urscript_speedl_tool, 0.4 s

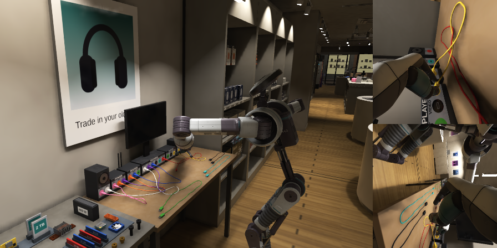R 423 697 2186, -75 66 -8, 0 -12 -99, 16, tips 21 33 153, 23 84 155, 9 54 92. L -63 775 2125, -65 62 45, -48 12 -87, 3, tips 19 -41 154, 25 -73 155, 9 -56 78. Base. Camera 835, 0 24 97, 100 -1 0

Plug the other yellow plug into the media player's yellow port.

speedl(in_tool([0.000, 0.000, 0.000, 0.00, 0.00, 0.00]), a=5) # right
rq_move(220) # right
set_thumb([0.000, 0.000, 0.000]) # right
set_index([0.000, 0.000, 0.000]) # right
set_middle([0.000, 0.000, 0.000]) # right
speedl(in_tool([-0.005, -0.003, 0.009, 0.01, -0.04, -0.09]), a=5) # left
rq_move(255) # left
set_thumb([-0.001, -0.003, -0.002]) # left
set_index([-0.001, 0.004, 0.000]) # left
set_middle([0.000, 0.000, 0.000]) # left
set_base([0.000, 0.000, 0.000])
